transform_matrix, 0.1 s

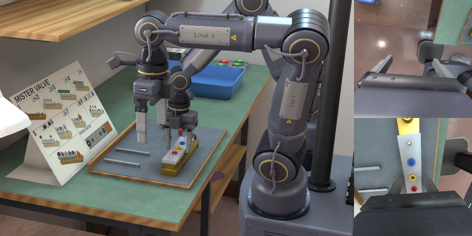R 417 -115 875, 0 1 -100, -100 -1 0, 56. L 327 361 1134, 0 0 -100, 0 -100 0, 110. Base. Camera -96 1501 1630, 29 -89 -36, -95 -31 2
right matrix: 0.011 -1.000 -0.004 0.417 -1.000 -0.011 0.012 -0.115 -0.012 0.004 -1.000 0.875; gripper: 0.056
left matrix: 1.000 0.000 -0.002 0.327 0.000 -1.000 -0.001 0.361 -0.002 0.001 -1.000 1.134; gripper: 0.110
base: 0.000 0.000 0.000

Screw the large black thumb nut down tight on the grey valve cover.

right matrix: 0.133 -0.991 -0.007 0.418 -0.991 -0.133 0.011 -0.129 -0.012 0.005 -1.000 0.895; gripper: 0.045
left matrix: 1.000 0.000 -0.001 0.327 0.000 -1.000 0.000 0.361 -0.001 0.000 -1.000 1.135
